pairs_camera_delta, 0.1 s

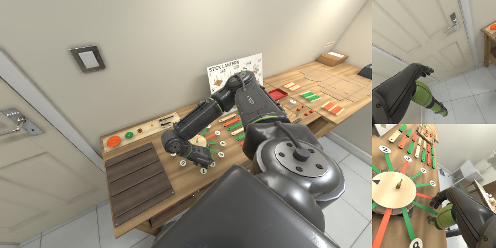R 68 173 619, 7 71 70, 99 -12 2, 26, tips 15 26 125, 24 67 126, 6 67 126, -10 41 62, -22 41 56. L -571 304 78, 0 67 74, 66 56 -51, 96, tips 15 12 123, 21 -106 124, 4 -106 125, -13 -107 122, -28 -104 102. Base. Head -41 48. Camera 606, 0 -67 -74

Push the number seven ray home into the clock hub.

R: position x=+0 y=+1 z=+0 rotation rx=+0.0 ry=-0.1 rz=-0.2 grip=-1 thumb thumb_x=+0 thumb_y=+0 thumb_z=+0 index index_x=+0 index_y=+0 index_z=+0 middle middle_x=+0 middle_y=+0 middle_z=+0 ring ring_x=+0 ring_y=+0 ring_z=+2 little little_x=+0 little_y=+0 little_z=+1 | L: position x=+0 y=+0 z=+0 | base forward=+0 left=+0 turn_left=+0.0
